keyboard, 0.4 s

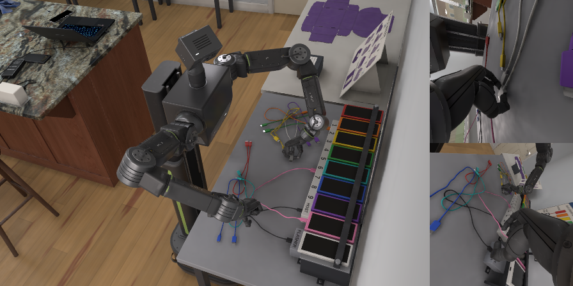R -5 1209 813, 31 94 -13, 40 0 92, 16, tips 14 19 91, 14 59 92, 6 37 62, -8 34 55, -18 33 50. L 177 1369 1210, -17 83 -54, 95 0 -30, 4, tips 14 -27 91, 15 -51 91, 6 -36 55, -8 -33 50, -18 -34 45. Base. Camera 1370, -8 71 70, 99 11 0

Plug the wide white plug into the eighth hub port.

L> d1 r20 s3 q2 x4 middle 0 -1 -2 ring -1 -2 -2 little 0 -1 -2
